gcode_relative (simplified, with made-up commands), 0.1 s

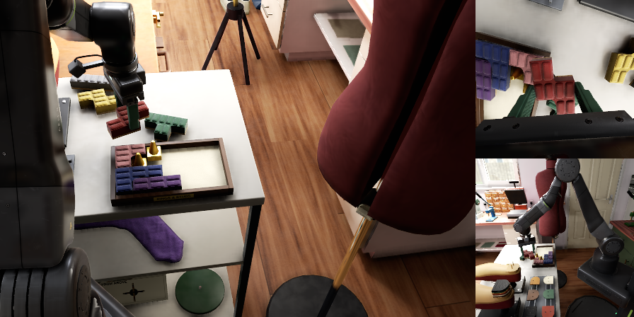R 465 295 100, 0 0 -100, 35 94 0, 65. Base. Camera -17 -338 798, 57 38 -73, 62 -78 7

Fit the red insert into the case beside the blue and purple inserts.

G91 G1 X6.3 Y-23.5 Z-0.3 A0.1 B0.0 C-4.2 S64.5
